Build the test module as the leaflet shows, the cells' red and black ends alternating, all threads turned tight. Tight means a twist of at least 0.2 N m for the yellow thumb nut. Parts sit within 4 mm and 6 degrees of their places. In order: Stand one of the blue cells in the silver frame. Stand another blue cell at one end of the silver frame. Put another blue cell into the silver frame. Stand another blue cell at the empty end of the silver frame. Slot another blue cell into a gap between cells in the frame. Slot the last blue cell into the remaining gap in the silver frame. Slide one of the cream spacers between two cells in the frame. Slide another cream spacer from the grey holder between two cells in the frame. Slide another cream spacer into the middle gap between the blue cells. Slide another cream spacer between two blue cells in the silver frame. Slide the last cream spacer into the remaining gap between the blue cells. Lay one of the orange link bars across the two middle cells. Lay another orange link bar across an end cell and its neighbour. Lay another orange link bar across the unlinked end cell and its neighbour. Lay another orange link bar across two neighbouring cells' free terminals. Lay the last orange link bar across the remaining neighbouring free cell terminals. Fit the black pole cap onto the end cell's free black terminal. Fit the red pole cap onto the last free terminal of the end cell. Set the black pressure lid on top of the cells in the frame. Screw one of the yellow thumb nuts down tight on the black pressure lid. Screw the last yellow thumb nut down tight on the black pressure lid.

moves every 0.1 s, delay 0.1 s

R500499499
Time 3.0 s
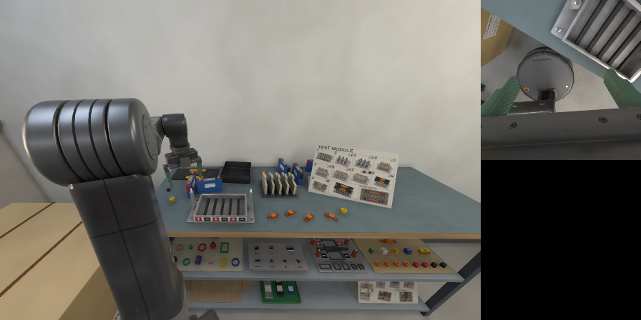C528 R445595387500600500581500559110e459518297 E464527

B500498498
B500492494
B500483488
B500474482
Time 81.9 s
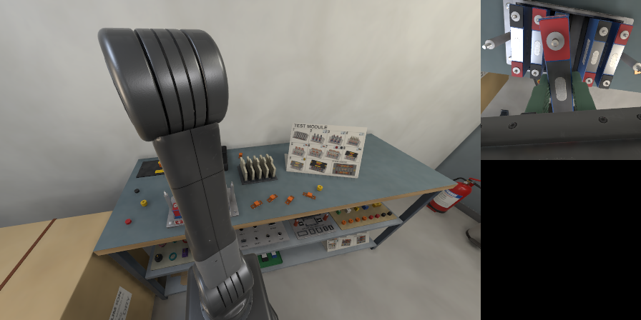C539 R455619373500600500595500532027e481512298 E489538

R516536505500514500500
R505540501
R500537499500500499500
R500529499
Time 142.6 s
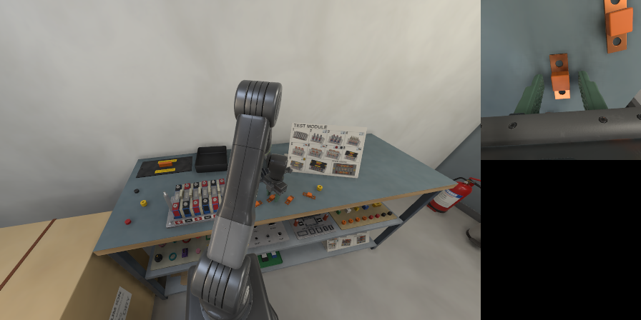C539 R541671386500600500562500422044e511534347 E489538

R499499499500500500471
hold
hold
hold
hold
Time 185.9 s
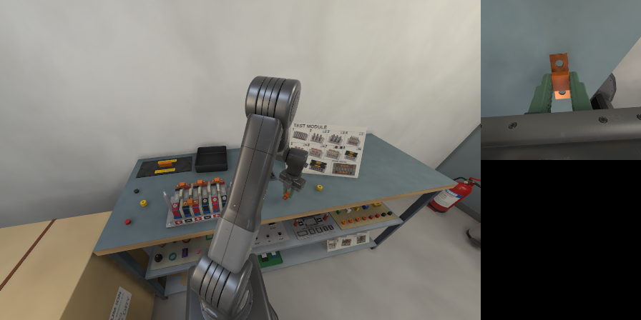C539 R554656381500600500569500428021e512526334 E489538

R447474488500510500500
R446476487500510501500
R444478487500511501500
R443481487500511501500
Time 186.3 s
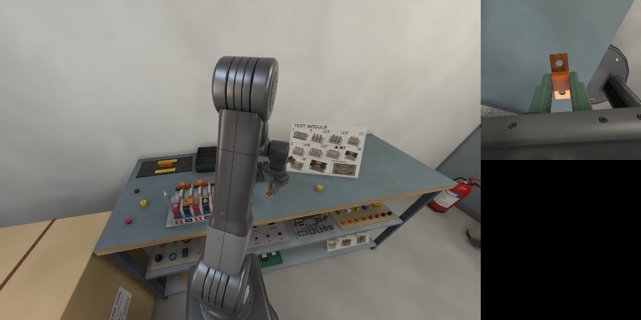C539 R532645376500600500557500418021e498517320 E489538

R443483487500511501500
R443484487500511501500
R442485487500512501500
R442486488500512501500
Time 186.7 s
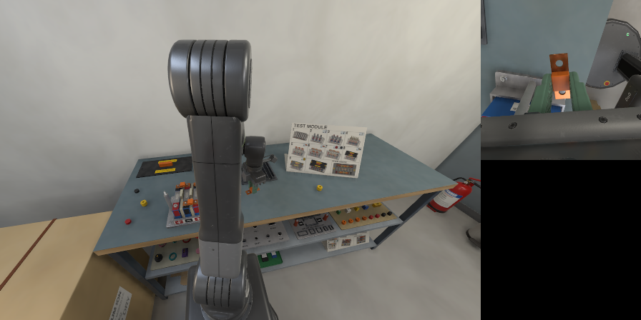C539 R507638370500600500543500410021e489513305 E489538

R442487488500511501500
R442489487500511501500
R443492487499511501500
R446495488499511501500
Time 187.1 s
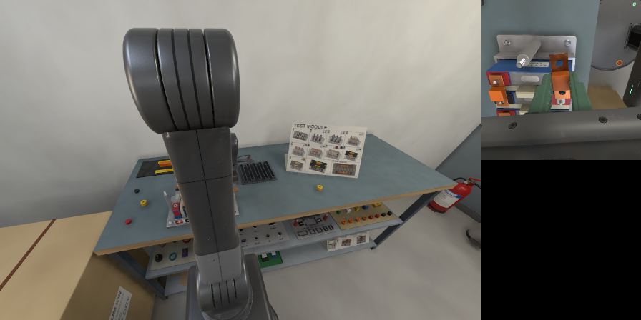C539 R483633364501600500526500404021e486512295 E489538

R458500492500508501500
R473504495500505501500
R487504498500503501500
hold
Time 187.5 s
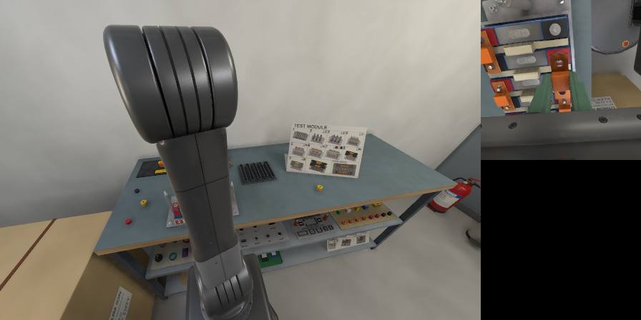C539 R467633361500600500516500401021e484512295 E489538

hold
R500500500
hold
hold
R501500500
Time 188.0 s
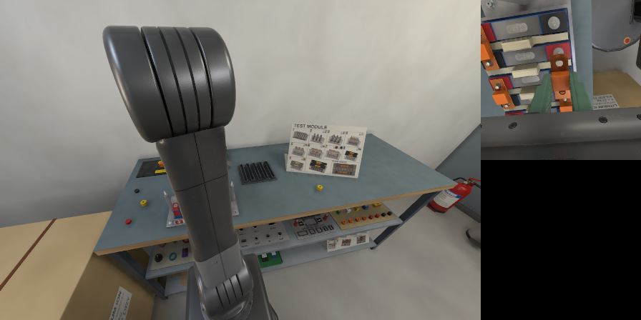C539 R467633361500600500516500401021e484512295 E489538

R501500501
hold
hold
hold
R501507499
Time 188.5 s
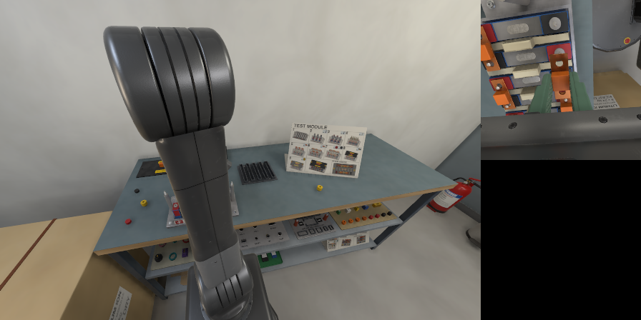C539 R467633361500600500516500401021e484512295 E489538

R501514499
R500517500
R500515500
R501512500500499500500
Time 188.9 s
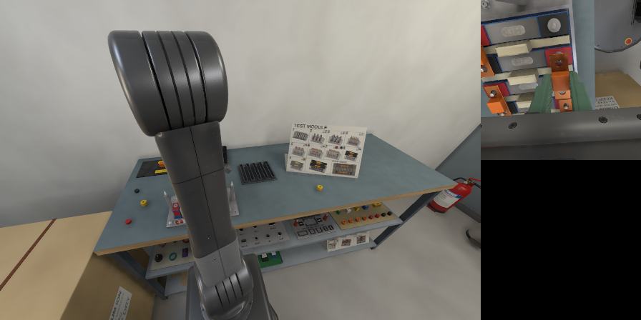C539 R467640361500600500516500401021e481513301 E489538

R501508500
R500507499
R500506499
R500504500
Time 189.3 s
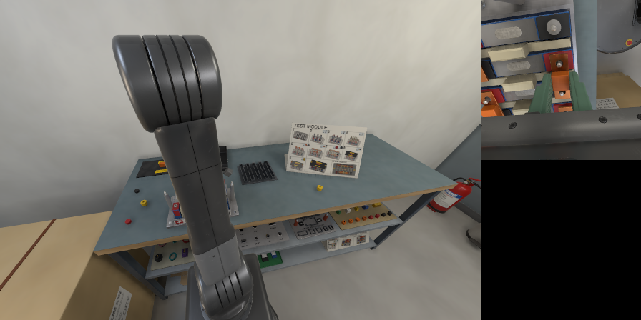C539 R467643361500600500516500401021e479513304 E489538

hold
hold
R500500500
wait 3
R501500500500500500510
R501500500500500500509
R500500499
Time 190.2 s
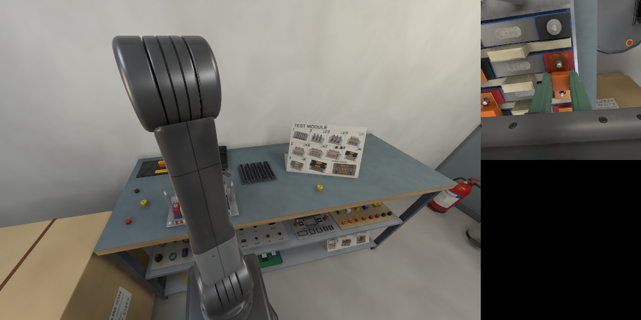C539 R467643362500600500516500401021e479513304 E489538

hold
hold
hold
R500496500
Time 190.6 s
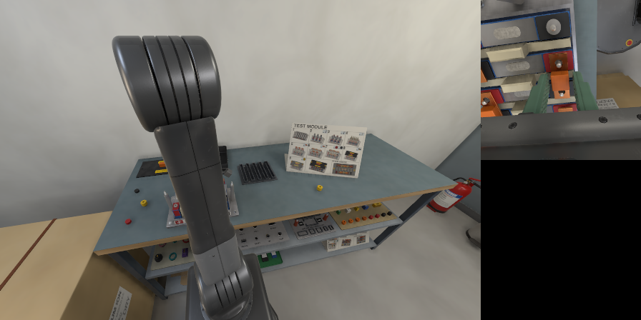C539 R467643361500600500516500401030e479513304 E489538

R500486500
R497475501
R490464503
R478461506500500500515
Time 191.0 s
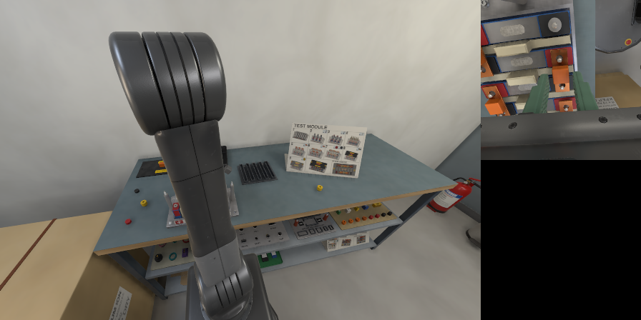C539 R466636362500600500516500401030e483512296 E489538

R464469511
R452481515
R446492518
R444500518
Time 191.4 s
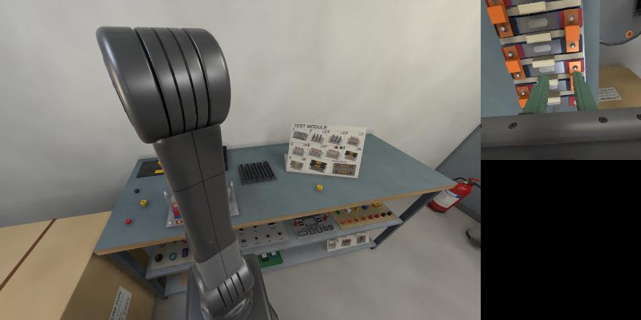C539 R449624367500600500516500401036e478513299 E489538

R444506518
R444510518
R445514517
R446517517
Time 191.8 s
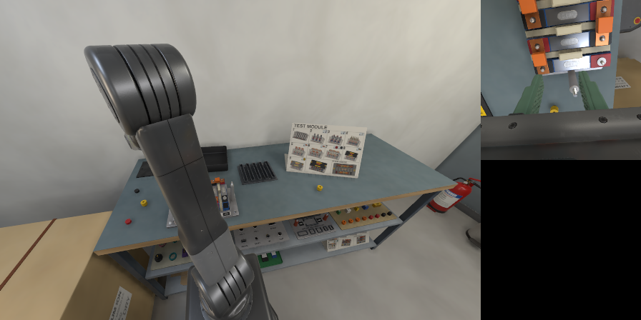C539 R424627375501600500516500401045e463518311 E489538

R447519517
R448520517
R448521517
R449523517
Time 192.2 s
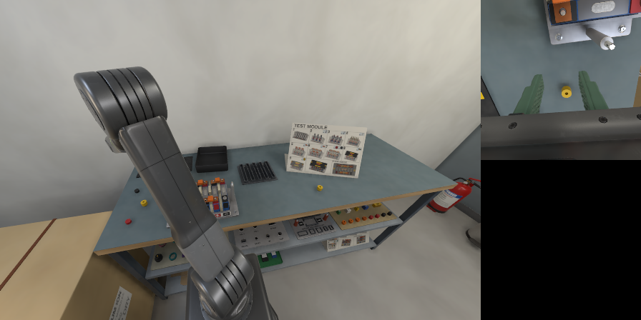C539 R401635382501600500516500401045e446528321 E489538

R450525516
R450526516
R451527516
R453529515
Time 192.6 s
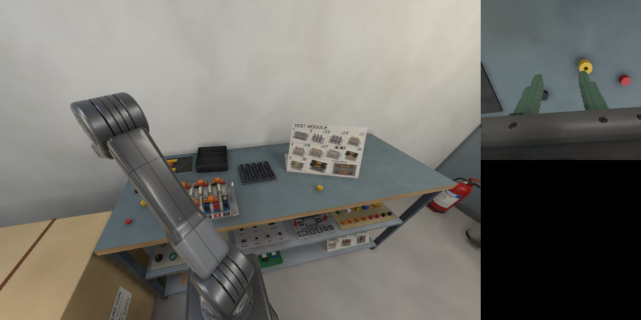C539 R378646389501600500516500401045e429542330 E489538

R456531515
R464530512
R476526508
R488518504
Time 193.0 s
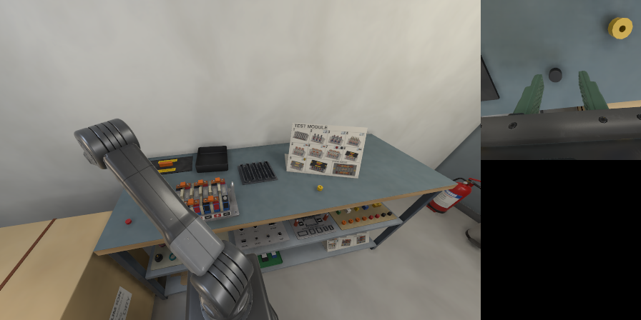C539 R361659394501600500516500401045e417559335 E489538

R497508502
hold
hold
hold
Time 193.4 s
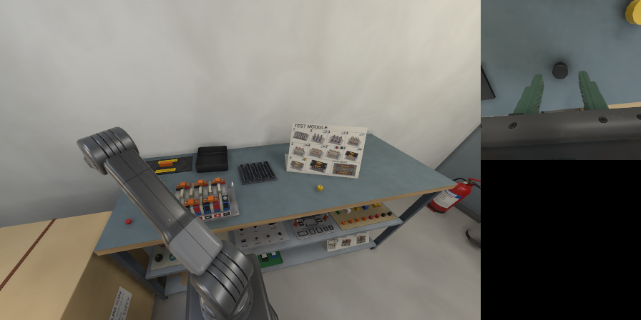C539 R359663395500600500516500401045e415561336 E489538

hold
hold
R502498499
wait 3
R501507499
